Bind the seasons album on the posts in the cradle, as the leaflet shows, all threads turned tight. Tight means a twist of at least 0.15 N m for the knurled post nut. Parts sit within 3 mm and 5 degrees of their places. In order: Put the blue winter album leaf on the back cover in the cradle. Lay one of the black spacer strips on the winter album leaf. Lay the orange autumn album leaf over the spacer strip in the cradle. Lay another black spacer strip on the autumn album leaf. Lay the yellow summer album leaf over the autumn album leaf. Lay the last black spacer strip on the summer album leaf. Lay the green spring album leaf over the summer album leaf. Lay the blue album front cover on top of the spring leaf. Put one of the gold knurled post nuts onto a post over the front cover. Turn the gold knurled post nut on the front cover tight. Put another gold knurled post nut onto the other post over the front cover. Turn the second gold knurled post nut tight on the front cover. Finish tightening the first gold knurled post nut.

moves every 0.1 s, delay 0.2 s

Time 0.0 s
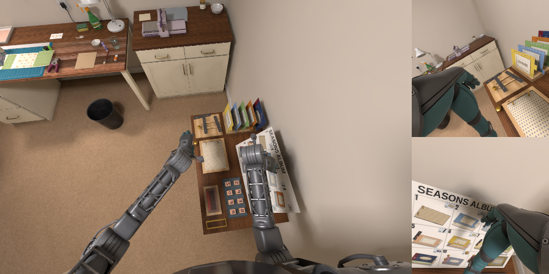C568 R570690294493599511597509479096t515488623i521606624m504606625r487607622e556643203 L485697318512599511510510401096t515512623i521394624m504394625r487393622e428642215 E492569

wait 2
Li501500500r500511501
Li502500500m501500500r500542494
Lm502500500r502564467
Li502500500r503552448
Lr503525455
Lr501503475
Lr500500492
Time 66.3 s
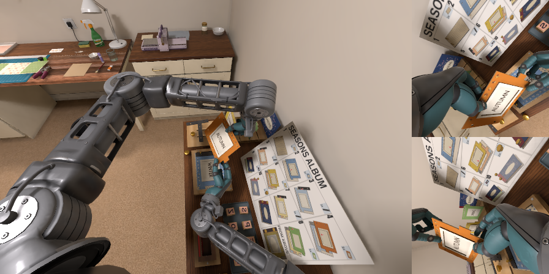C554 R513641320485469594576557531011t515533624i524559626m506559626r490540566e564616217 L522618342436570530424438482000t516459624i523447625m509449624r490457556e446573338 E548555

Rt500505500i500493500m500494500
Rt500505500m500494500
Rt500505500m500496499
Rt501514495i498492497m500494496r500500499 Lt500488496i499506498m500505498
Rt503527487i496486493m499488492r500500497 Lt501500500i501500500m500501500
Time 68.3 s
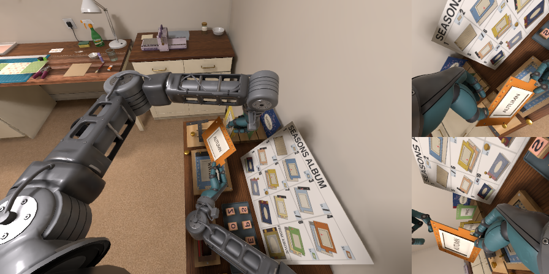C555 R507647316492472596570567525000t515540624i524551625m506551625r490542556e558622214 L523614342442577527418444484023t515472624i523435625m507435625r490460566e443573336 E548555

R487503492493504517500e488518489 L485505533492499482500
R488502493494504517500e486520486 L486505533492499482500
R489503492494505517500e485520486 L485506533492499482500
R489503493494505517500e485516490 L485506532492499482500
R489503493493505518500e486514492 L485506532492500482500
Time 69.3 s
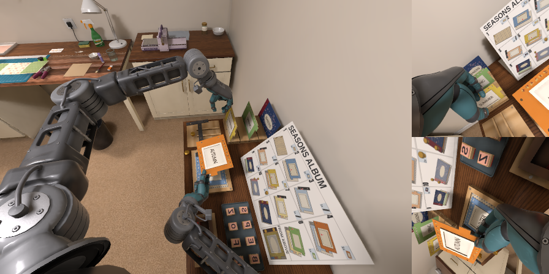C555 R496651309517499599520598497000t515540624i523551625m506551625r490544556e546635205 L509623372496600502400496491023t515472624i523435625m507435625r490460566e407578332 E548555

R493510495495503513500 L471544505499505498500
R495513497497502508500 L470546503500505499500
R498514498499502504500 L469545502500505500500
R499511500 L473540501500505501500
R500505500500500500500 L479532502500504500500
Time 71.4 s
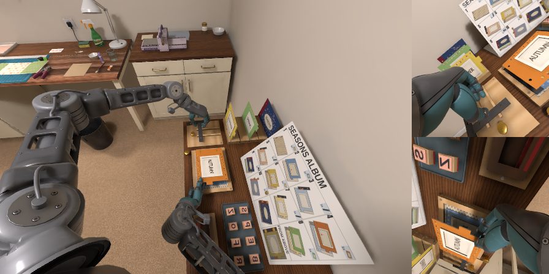C555 R492664306523509597502599490000t515540624i523551625m506551625r490544556e541640202 L488653376500600500400500504023t515472624i523435625m507435625r490460566e396582327 E548555

R501500501498500499500
R500500500498500500500
R499501500498500500500
R499501500498500500500
R500501501498500500500
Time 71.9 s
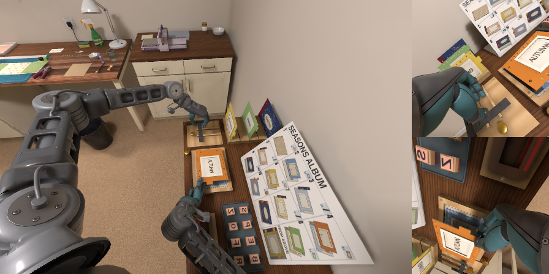C554 R494663308523513596502599486000t515540624i523551625m506551625r490544556e542638205 L490652378500600500400500503023t515472624i523435625m507435625r490460566e398581329 E548555

R501500501498500500500
R500500501497500499500
hold
hold
hold
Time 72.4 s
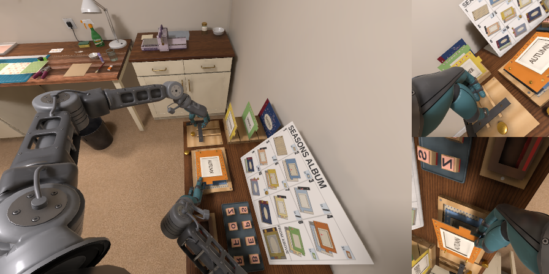C555 R492664306523517596503598482000t515540624i523551625m506551625r490544556e539639204 L488653376500600500400500504023t515472624i523435625m507435625r490460566e396582327 E548555

hold
Lt500504501i500494502m499503498
Lt499516503i498481503m499515486
Lt499530501i497468501m499520470
Lt500533498i494468497m500519460
Lt501526496i494478495m500507466
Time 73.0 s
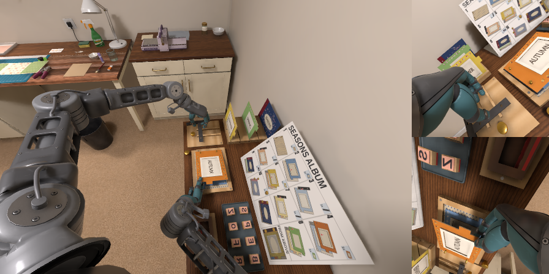C554 R494663309523517596503598482000t515540624i523551625m506551625r490544556e541638206 L490652378500600500400500503039t514487627i522416628m505449610r490460566e398581329 E548555

Lt501514497i495490497m501502482
Lm501500493
Lm501500496
hold
Rt504528486i497486494m499488493 Lt500495501i500510501m500499498
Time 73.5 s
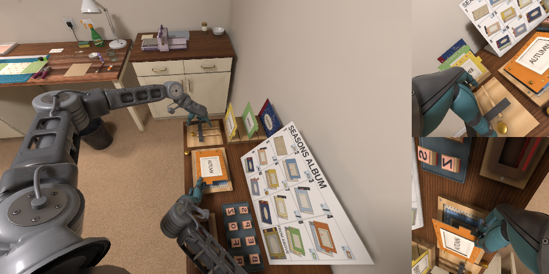C554 R494663309523517596503598482000t515540624i523551625m506551625r490544556e541638206 L490652378500600500400500503071t515512623i516395624m506457576r490460566e398581329 E548555

R500499500t501510496i499495498m500496498 L500501501t500489501i500518498
R500498501499500500500t500499500i499501500m500501500 L501502502500499500500t500486501i500516497
R500498501t500497500i499503500m501503500 L501503504500498500500t500488498i500515486
R500498501498500500500t500496500i500506500m500505500 L500503505500498500500t500489492i501512485
R500499501496500501500t500492500i501513501m500509500r500498504 L500504505500498500500t500487484i501510488
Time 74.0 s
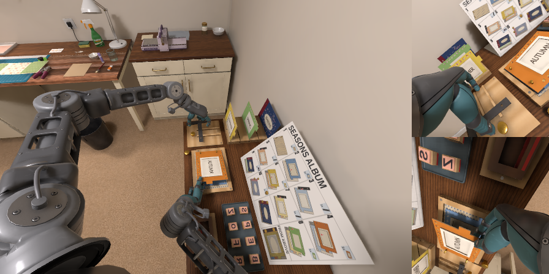C554 R494663309523517596503598481000t515538624i523553626m506553625r490544556e541638207 L491653379500600500400500502048t515498624i516415620m506456574r490460566e399582329 E548555

R500500501492501503500t500494500i500508499r500499505 L501504505500498500500t500489485i501509495
R501501502488501505500t500497500i500504499m500504500r500499505e497494511 L501504505500498500500t501489489i500502499
R501502502485501506500r500499505e501488517 L500504505500498500500t500497498i500503499
R501501503483501507500i500499500r500499505e503483522 L500505506500497500500t500492498i501508497m500500498r500500498
R501502503482501507500r500499504e502482522 L501504506t500497499i500502499m499500500r500500501
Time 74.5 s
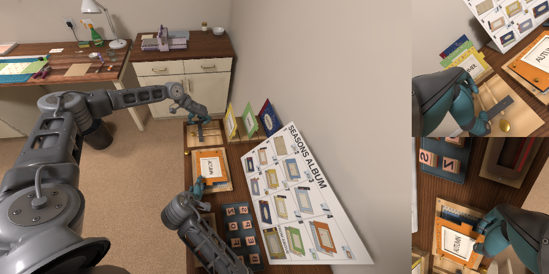C554 R494664309523533591497594466015t515532624i524562625m506562625r490542561e540635211 L491655381500600500400500499025t516481607i517427608m506456574r490460566e400583330 E548555

R500502502483501507500r500499503e502482521 L501504506500498500500t501491497i501508498m500500498r500500499
R500502499484501506500e503484518 L500504505500498500500t501499500i500497502m500500501r500500501
R498500492489501505500e507487512 L500505505500497500500t500498499i500503500m500500499r500500499
R497498484493500503500e512490505 L500505505t500502501i499496502m500500501r500500501
R495493477e519488503 L501504505500498500500m500500501
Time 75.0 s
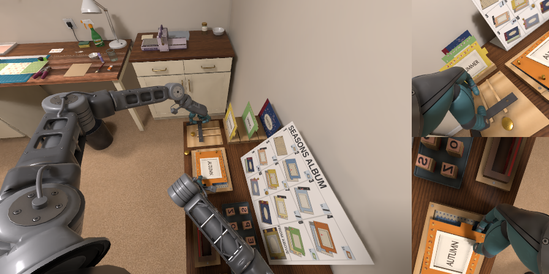C555 R492666306520559578486581443014t515532624i524562625m506561625r490540566e540628218 L489658382500600500400500494017t517476606i517432607m506456573r490460565e400585328 E548555

R495488475500499499500e519490501 L501504505500498500500
R498484480503498496500 L500505505501498500500t500501500
R501483487506497493500 L499507505501498500500
R505486496509495489500e507497499 L500511503500498501500
R508489502511494487500e506497499 L501514502
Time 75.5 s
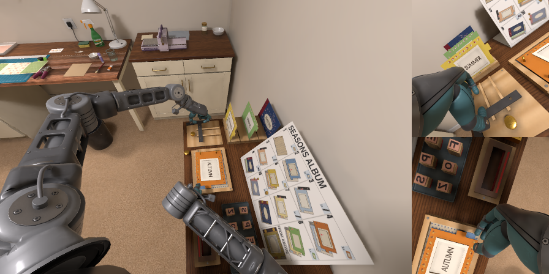C555 R491660296520557580491582444014t515532624i524561625m506561625r490540566e548623219 L489661385500600500400500491019t517477606i517429608m506456574r490460566e401586328 E548555

R511492505512493486500e505500497 L501515501
R511492506512493486500e505502494 L499513501
R510493506512493486500e503505493 L499508500
R510492506512493486500e504506492
R511492506512493486500e505506491
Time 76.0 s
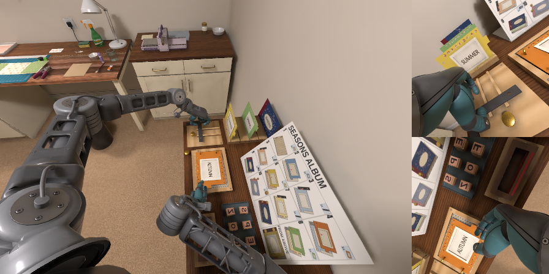C555 R495655299520534592518591462014t515532624i524561625m506561625r490540566e551624217 L489667385499600500401499490019t517477606i517429608m506456574r490460566e403588329 E548555

R511492506512494486500e505506490
R511492506512494486500e505506489
R511492507512493486500t500497500i500503500m500504500e507505489
R511492506512493486500
R511493506512493486500m500503500
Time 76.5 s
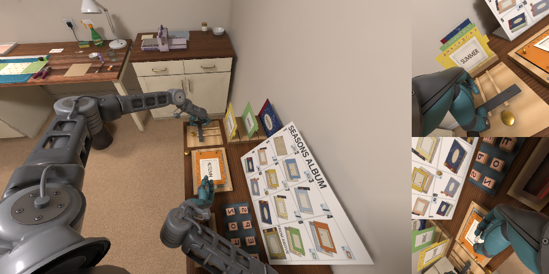C554 R503649305514510598543589485015t515532624i524562625m506562625r490540566e556626214 L491666387499600500401499490019t517477606i517429608m506456574r490460566e405588331 E548555

R512492507512493486500
R512492507512493486500
R512492507512493487500
R511493507511494488500
R510494506509495489500
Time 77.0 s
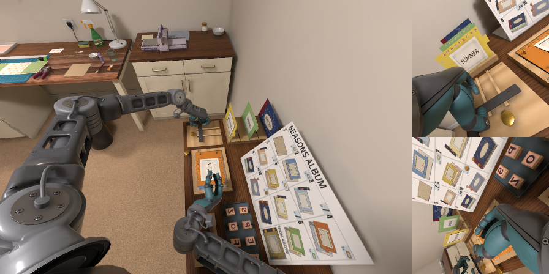C555 R506645306502487599564576509021t514529624i524564625m506565625r490540566e561622211 L489667385499600500401499490019t517477606i517429608m506456574r490460566e403589329 E548555

R506495504507496492500
R503497502504498496500 L500500500
hold
hold
hold
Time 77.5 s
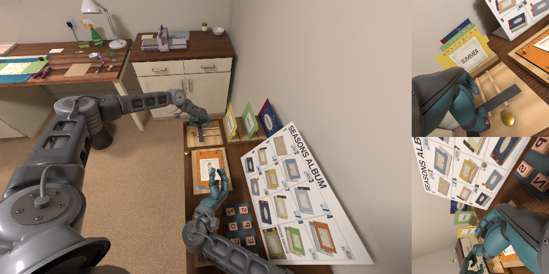C555 R509642308494477597572567520021t514529624i524564625m506565625r490540566e564619211 L489667385499600500401499490019t517477606i517429608m506456574r490460566e403589329 E548555

L500504500
L500509500
L500514499
L500517499
L500516500
L500512500
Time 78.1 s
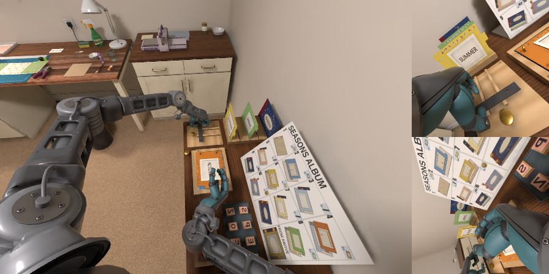C554 R511641310494477597571567520021t514529624i524564625m506565625r490540566e566618214 L491670387499600500401499490019t517477606i517429608m506456574r490460566e406590331 E548555

L500506500
hold
hold
L500500500t501495500i501505500
hold
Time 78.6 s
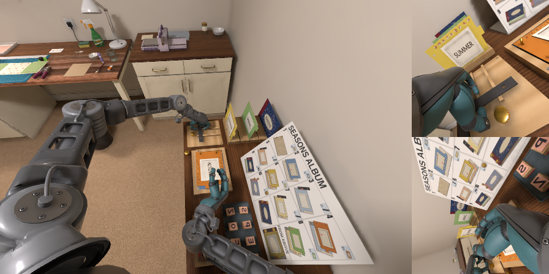C554 R511641310494477597571567520021t514529624i524564625m506565625r490540566e566618214 L491675387499600500401499490019t517477606i517429608m506456574r490460566e407591331 E548555

Li501505500
Lt500498500i500505500
Lt500499500i500505500
Lt500498500i500505500
Lt500497500i501506500
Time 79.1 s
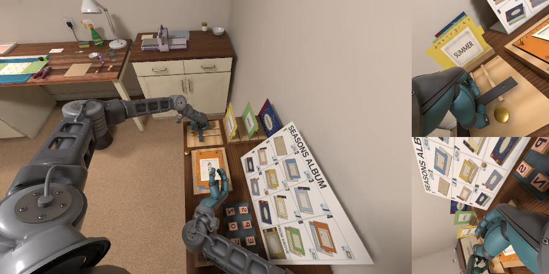C554 R511641310494477597571567520021t514529624i524564625m506565625r490540566e566618214 L491675387499600500401499490010t517472606i518437608m506456574r490460566e407591331 E548555

Lt500499500i500501499
Lt500498499i500503498m500500499r500500499
Lt500496497i501505496m500500497r500500497
Li501505497
L500498500m500500497r500500497
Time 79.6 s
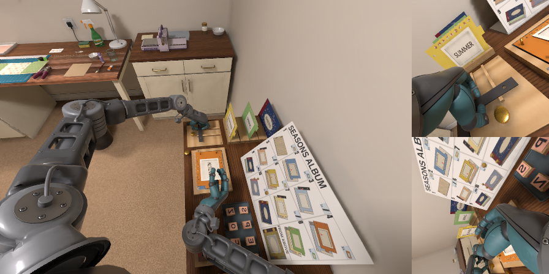C555 R509642308494477597571567520021t514529624i524564625m506565625r490540566e564619211 L489675385499600500401499490009t517471607i518438608m506456573r490460565e405592329 E548555

L500494500t500497498m500500497r500500497
L500487500m500500497e496490501
L500481500500501500500m500500497r500500497
L502477497500504500500
L503478493500508500500m500500497r500499497
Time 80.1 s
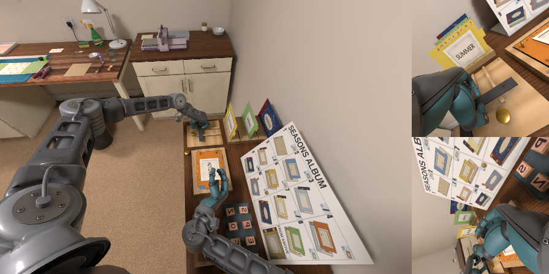C555 R509642308494477597571567520021t514529624i524564625m506565625r490540566e564619211 L489671385499600500400499490008t518470607i518438608m506456568r490460561e404589329 E548555

L505484489500512500500
L506491486499516500500
L507497483499519500500m500500497r500499498
L508499483500520500500
L507500483500519500500
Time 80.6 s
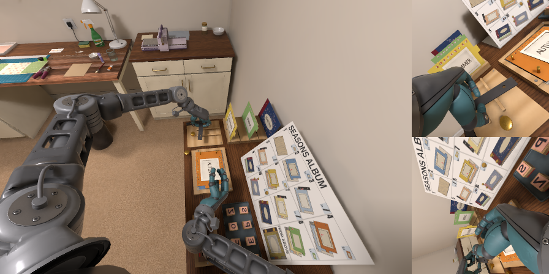C554 R511641310494477597571567520021t514529624i524564625m506565625r490540566e566618214 L493663381499600500401499513008t518470607i518438608m506456565r490459557e407587332 E548555

L507500483500519500500m500499499r500499499
L507500483499519500500
L507499484499519500500
L507499484500519500500
L507499484500519500500
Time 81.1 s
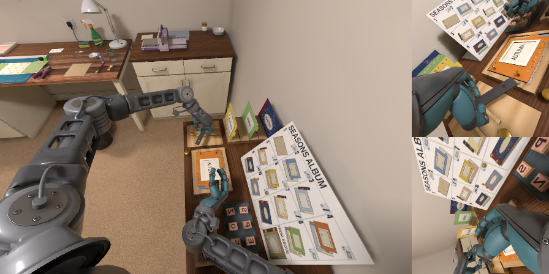C554 R511641310494477597571567520021t514529624i524564625m506565625r490540566e566618214 L497663373499600500411499545009t518470607i518438608m506455563r490457556e411590333 E548555

L507500483500520500500
L507500483500520500500e514502503
L507499483500519500500e513500503
L507499483499519500500
L507500483499519500500
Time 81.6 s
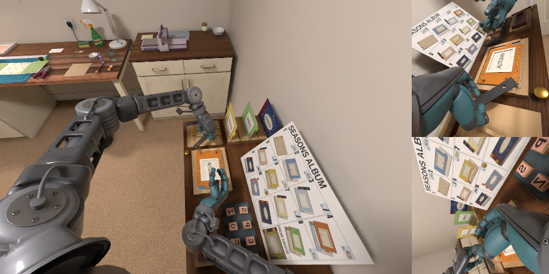C555 R509642308494477597571567520021t514529624i524564625m506565625r490540566e564619211 L498663362499600500431499573009t518470607i518438608m506455563r490457556e416592332 E548555

L507500483500519500500
L507499483500519500500
L507499483500520500500
L507499483500520500500
L507500483500519500500
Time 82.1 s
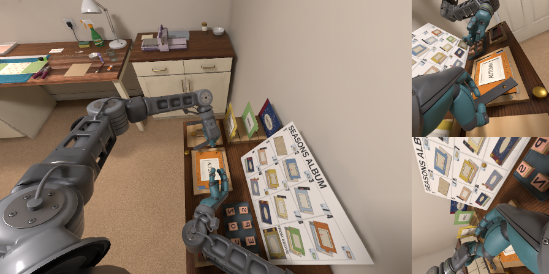C554 R511641310494477597571567520021t514529624i524564625m506565625r490540566e566618214 L504662356500600500459500591009t518470607i518438608m506455563r490457556e425593335 E548555

L507501484500517500500
L506502486500516500500
L504502490500512500500
L503503494499507500500
L501503498
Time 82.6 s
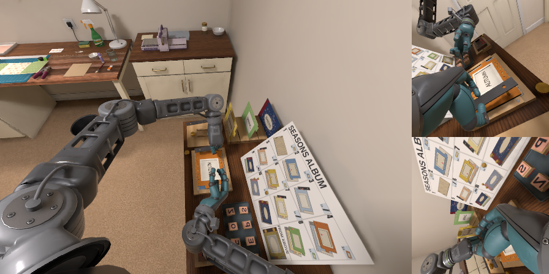C555 R509642308494477597571567520021t514529624i524564625m506565625r490540566e564619211 L505664346500600500488500599009t518470607i518438608m506455563r490457556e429596333 E548555

L500502499500501500500
hold
hold
hold
L500503500500500502500
L500506501500500503500e508499501
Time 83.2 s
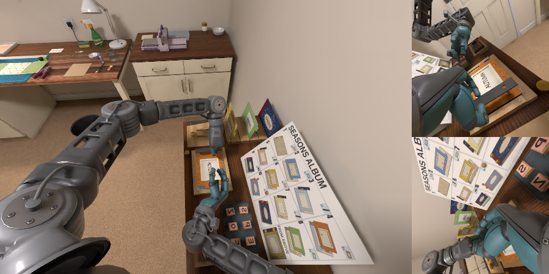C554 R511641310494477597571567520021t514529624i524564625m506565625r490540566e566618214 L507663348500600500490500600009t518470607i518438608m506455563r490457556e432595335 E548555

L501507501500500504500
L501507501500500504500
L500506500
L500504500
L500503500
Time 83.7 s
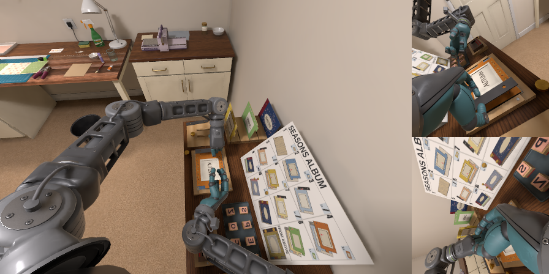C555 R509642308494477597571567520021t514529624i524564625m506565625r490540566e564619211 L505667346494600500490500600009t518470607i518438608m506455563r490457556e434597333 E548555

R500500500 L500503500
L500504500
L500504500
L500504500
L500504500
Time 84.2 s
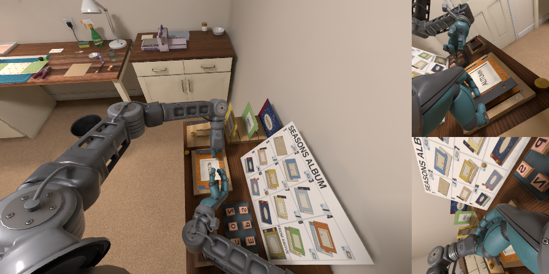C555 R509642307494477597571567520021t514529624i524564625m506565625r490540566e564619211 L505669346494600500490500600009t518470607i518438608m506455563r490457556e434597332 E548555

L500503500
hold
hold
L500501500497501502500
L501502500494501504500
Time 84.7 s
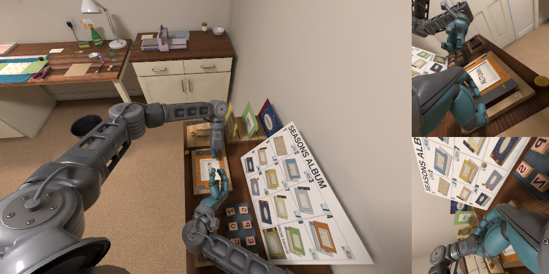C555 R509642307494477597571567520021t514529624i524564625m506565625r490540566e564619211 L505670346494600500490500600009t518470607i518438608m506455563r490457556e435598332 E548555

L502504500495500504500
L501505501
L499505501
L499505500t499498498i501504498
Lt500499499i500502499
